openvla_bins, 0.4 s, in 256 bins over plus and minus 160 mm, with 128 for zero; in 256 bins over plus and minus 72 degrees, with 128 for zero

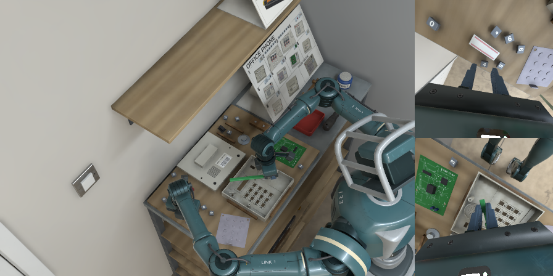R 239 133 1768, 27 52 81, 9 82 -56, 10. L -74 284 1722, 8 56 82, 95 20 -23, 33. Base. Camera 1639, -8 -56 -82

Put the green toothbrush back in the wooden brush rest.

160 71 164 127 120 117 1 128 128 128 128 128 128 77 128 128 128
